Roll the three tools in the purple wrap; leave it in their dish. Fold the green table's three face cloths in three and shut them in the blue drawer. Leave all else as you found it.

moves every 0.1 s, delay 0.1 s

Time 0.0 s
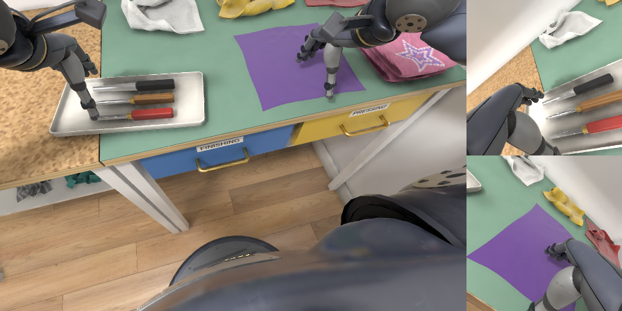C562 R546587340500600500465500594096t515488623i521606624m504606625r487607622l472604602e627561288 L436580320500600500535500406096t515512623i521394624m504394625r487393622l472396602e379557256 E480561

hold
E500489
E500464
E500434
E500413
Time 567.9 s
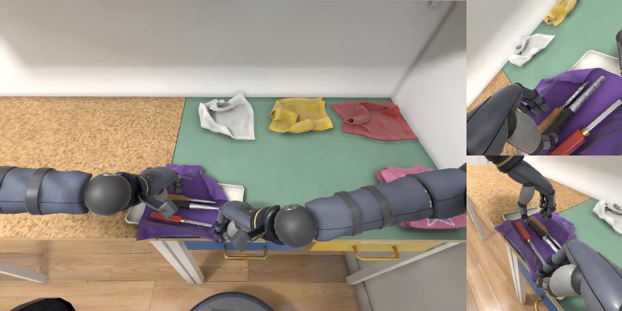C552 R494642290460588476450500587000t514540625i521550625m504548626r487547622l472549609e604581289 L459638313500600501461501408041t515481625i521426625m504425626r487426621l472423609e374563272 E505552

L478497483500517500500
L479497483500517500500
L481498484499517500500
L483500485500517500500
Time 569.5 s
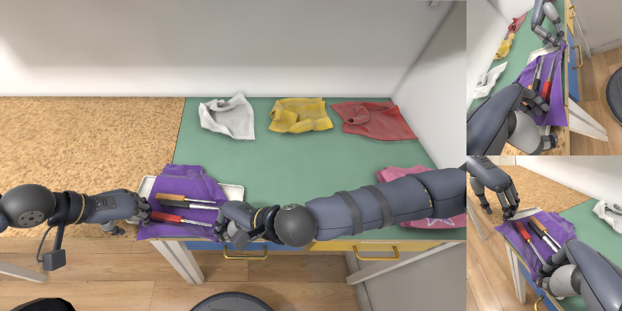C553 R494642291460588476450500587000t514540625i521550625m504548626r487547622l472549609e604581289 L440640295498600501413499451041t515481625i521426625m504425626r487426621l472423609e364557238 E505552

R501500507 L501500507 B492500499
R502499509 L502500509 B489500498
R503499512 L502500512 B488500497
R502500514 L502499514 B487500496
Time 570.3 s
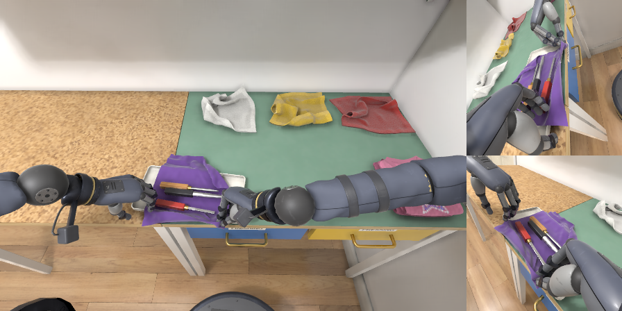C552 R495642301460588476450500587000t514540625i521550625m504548626r487547622l472549609e604575292 L441640306499600501412499452041t515481625i521426625m504425626r487426621l472423609e366558249 E505552

R501499513 L501500513 B487500497
R501500512 L501500511 B488500498
R501500509 L500500509 B490500498
R501500507 L500499506 B493500499
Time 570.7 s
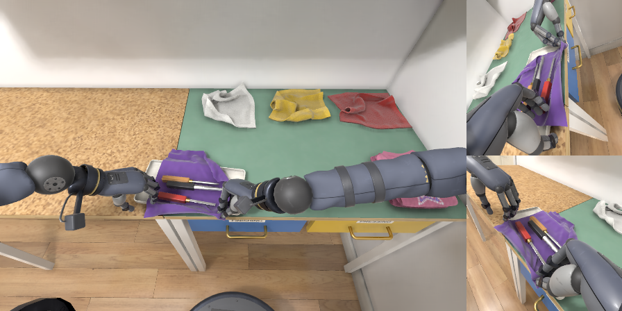C552 R495642306460588476450500587000t514540625i521550625m504548626r487547622l472549609e603573293 L441640311499600501412499452041t515481625i521426625m504425626r487426621l472423609e367558253 E505552

R500500505 L500500505 B496500499
R499500503 L499500502500499500500
hold
R499500500 L499500499
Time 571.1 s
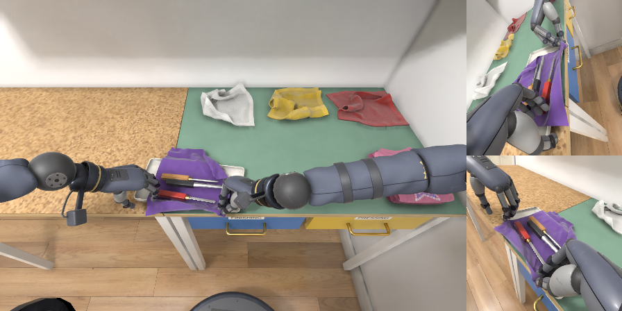C553 R495642308460588476450500587000t514540625i521550625m504548626r487547622l472549609e603572293 L441640312499600501413499452041t515481625i521426625m504425626r487426621l472423609e367558253 E505552

R498500499500499500500 L499500499
L499500499
hold
R501500500
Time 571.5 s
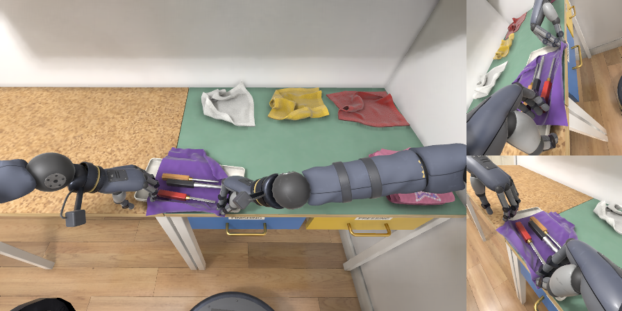C552 R495642308460588476449500586000t514540625i521550625m504548626r487547622l472549609e602572293 L441640312499600501413499452041t515481625i521426625m504425626r487426621l472423609e367558253 E505552

L501500500
hold
L501500501
L500500500500499500500t500496500i500503500m500504500r500503500l500504500
L500500498501494499500t500494500i500505500m500506500r500504500l500505500
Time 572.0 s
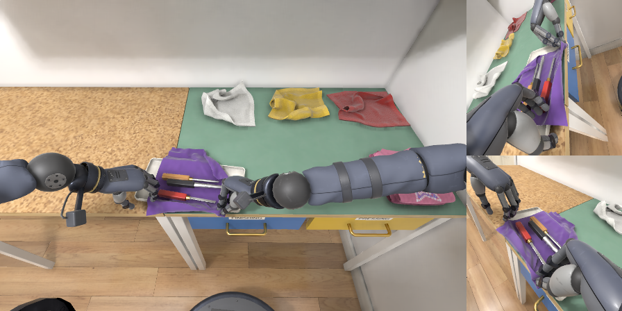C552 R495642308460588476449500586000t514540625i521550625m504548626r487547622l472549609e603572293 L441640312499600501413499451040t515481625i521426625m504425626r487426621l472423609e367558253 E505552

L500500496503488498500t500494500i500505500m500506500r500504500l500505500
L501501495504486497500t500495500i500505500m500506500r500504500l500505500
L501501495504485497500t500495500i500505500r500504500l500505500
L501501495504485497500t500495499i500503499m500502499r500504500
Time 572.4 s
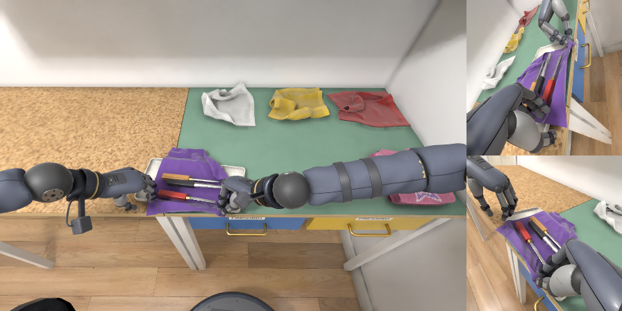C552 R495642308460588476449500586000t514540625i521550625m504548626r487547622l472549609e602572293 L441640311501600505421504439027t515475625i521432625m504432626r487430621l472429609e366558249 E505552

L501501496504485497500t500498500i500502500m500501500r500502500
L501502497504485497500t500493498i500504499m500503499r500501500
L501503497504485496500t501486496i499507498m500505498
L501503497504485496500t500502500i500499500m500499500
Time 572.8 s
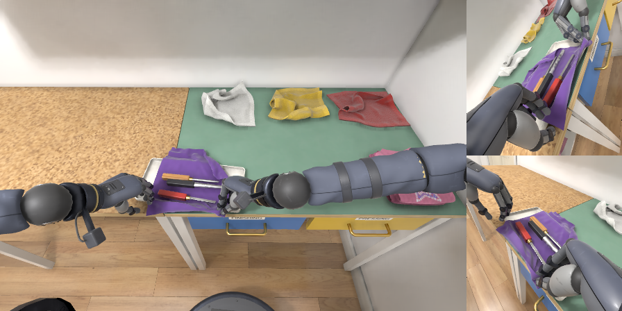C552 R495642308460588476449500586000t514540625i521550625m504548626r487547622l472549609e602572293 L442641309504599512439512422015t515467623i521437625m504436625r487434621l472433609e365558246 E505552

L501503498504484497500m500498501
L501503498504484497500
L502503498504485497500i500499501
L501504498504485497500
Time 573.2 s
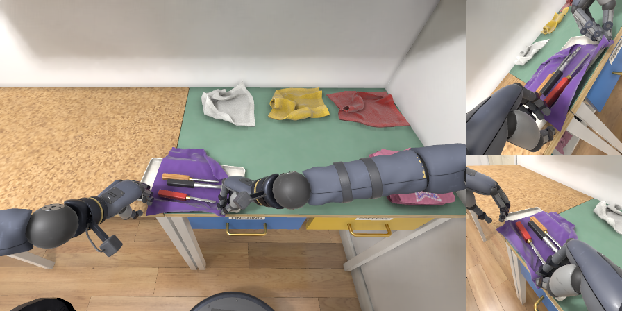C552 R495642308460588476449500586000t514540625i521550625m504548626r487547622l472549609e603572293 L442643308505598518456518412020t515470624i521436625m504436625r487434621l472433609e366560248 E505552

L501505499504485497500
L501505499504486497500
L502505499504487497500
L502507499502492498500
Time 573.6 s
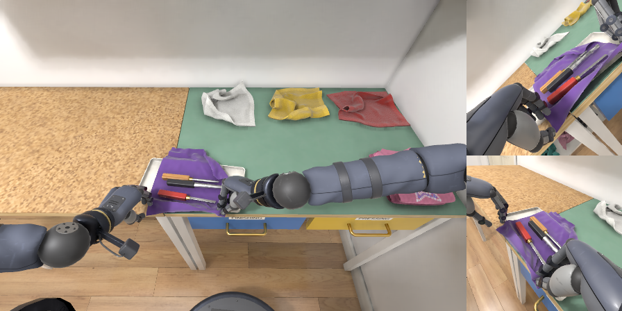C552 R495642308460588476449500586000t514540625i521550625m504548626r487547622l472549609e603572293 L443645308505596526480526406021t515471624i521435626m504435625r487434621l472433609e368565255 E505552

L501510500
L500510500e503503509
L500508500
L500506501
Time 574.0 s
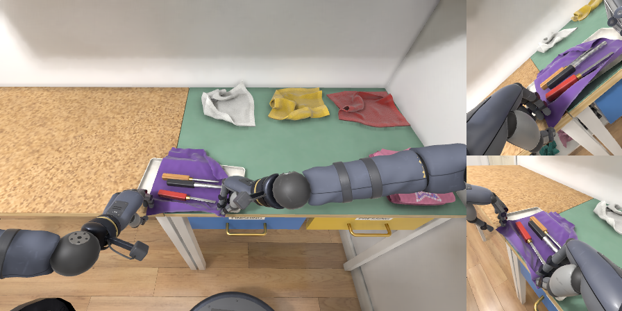C552 R495642308460588476449500586000t514540625i521550625m504548626r487547622l472549609e603572293 L443649308505596527485527405021t515471624i521435626m504435625r487434621l472433609e369567259 E505552

L500505500
L500503500
hold
hold
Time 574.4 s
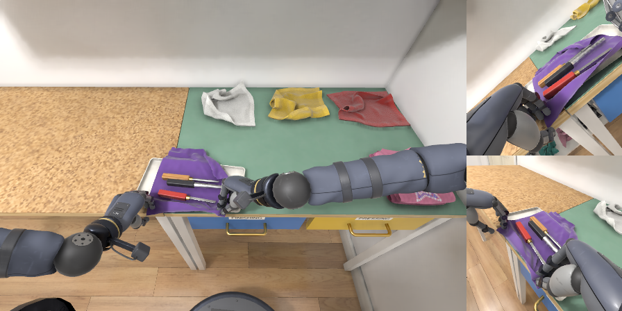C552 R495642308460588476449500586000t514540625i521550625m504548626r487547622l472549609e602572293 L443650308505596527485527405021t515471624i521435626m504435625r487434621l472433609e369568259 E505552

L500500499503500500500
L500501499505500500500
L499501498506500499500
L499501499505500499500
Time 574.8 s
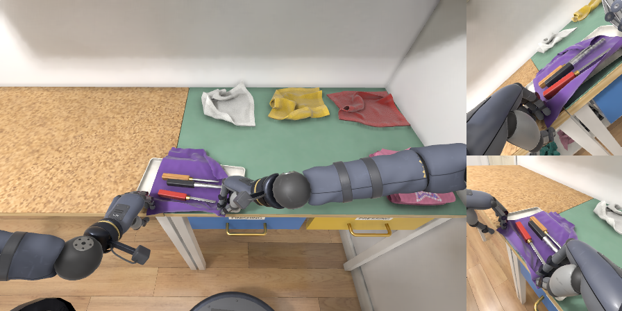C552 R495642308460588476449500586000t514540625i521550625m504548626r487547622l472549609e602572293 L443651308505595532485532406021t515471624i521435626m504435625r487434621l472433609e370569259 E505552

L500501499
L501500500501500500500
hold
hold
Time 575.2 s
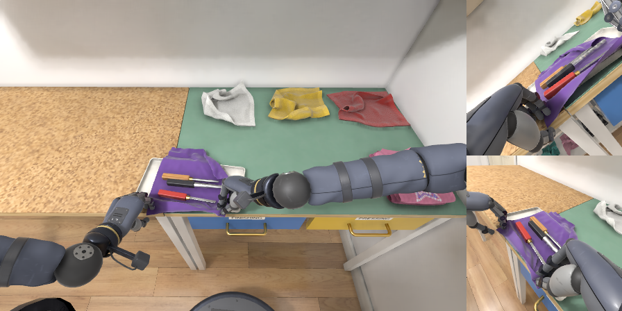C552 R495642308460588476449500586000t514540625i521550625m504548626r487547622l472549609e602572293 L443651308505593535485536408021t515471624i521435626m504435625r487434621l472433609e370570259 E505552

Lt500497501i500505500m500504500r500503500l500505500
Lt500496501i500506500m500505500r500504500
Lt500496500i500506500m500505500r500504500l501505500
Lt500494500i500506500m500505500r500504500l501505500
Lt500495500i500506500m500505500r500504500l500505500
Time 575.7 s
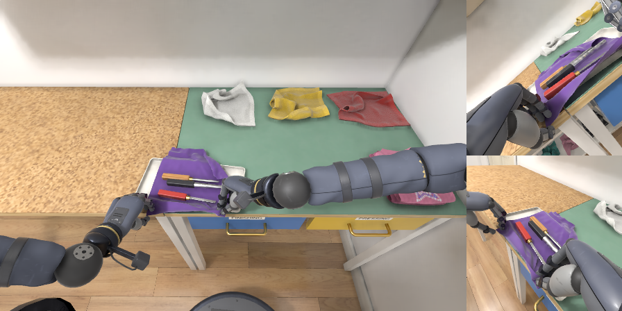C552 R495642308460588476449500586000t514540625i521550625m504548626r487547622l472549609e603572293 L443651308505593535485536408011t515467625i521442626m504441626r487438621l472438609e370570259 E505552

Lt500495500i500507500m500505500r500504500l500505500
Lt500495500i500507499m500506500r500504500l500505500
Lt500495499i500507498m500506499r500505500l500505500
Lt500495499m500506499r500505500l500505500
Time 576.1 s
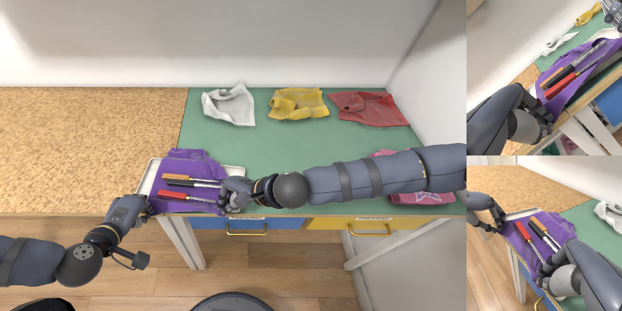C552 R495642308460588476449500586000t514540625i521550625m504548626r487547622l472549609e602572293 L443650308505593535485536408000t515461625i521449626m504446626r487444621l472445609e370570259 E505552

Lt500494500m500506499r500505500l500505500
Lm500501499r500505500
Lt500493499r500505500
Lt500494497i499503499m500504498r500504500
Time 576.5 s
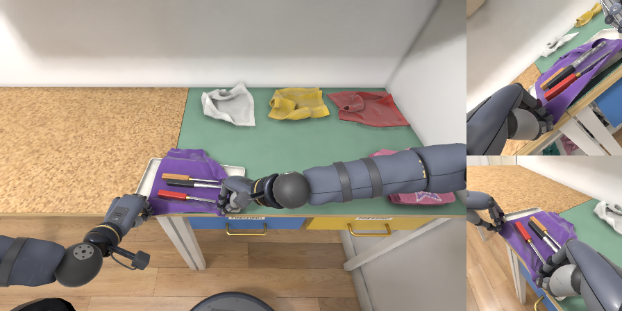C552 R495642308460588476449500586000t514540625i521550625m504548626r487547622l472549609e602572293 L443650308505593536485536408000t515459626i522450626m504448626r487450622l472451609e370570259 E505552

Lt501486495i499507498m500507498
Lt502480491i498511495m500509497
Lt503479491i498513495
Lm501508496
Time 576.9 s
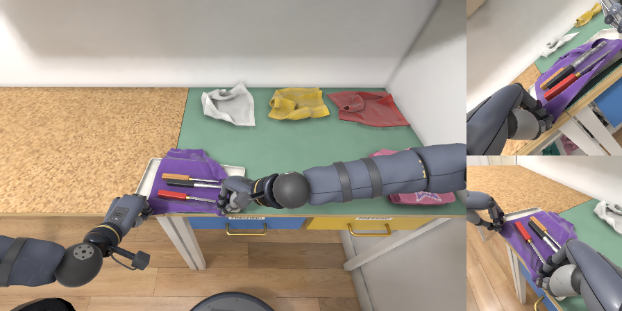C552 R495642308460588476449500586000t514540625i521550625m504548626r487547622l472549609e602572293 L443650308505593536485536408000t513456624i521451625m503449626r487453622l472451609e370569259 E505552

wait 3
L499501500
hold
L499501500
hold
L499500500
hold
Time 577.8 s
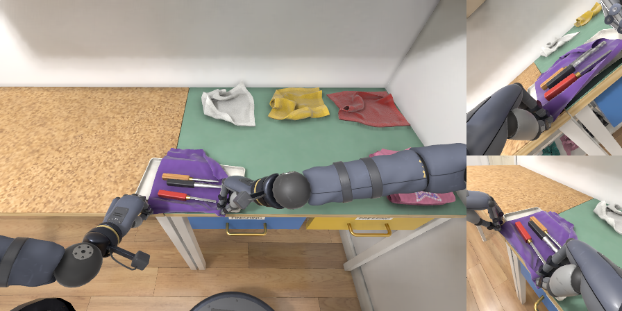C552 R495642308460588476449500586000t514540625i521550625m504548626r487547622l472549609e602572293 L443650308505593535485536408000t513456624i521451625m503450626r487453622l472451609e370569259 E505552

hold
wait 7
L500498499501500500500t504484493i499509496m501503498r500498500l500499500
L500496499502500499500t503497498i500499499m500495500r500492501l499494500
L500495498502500499500t502512501i500489501m500485502r499485501l499482501
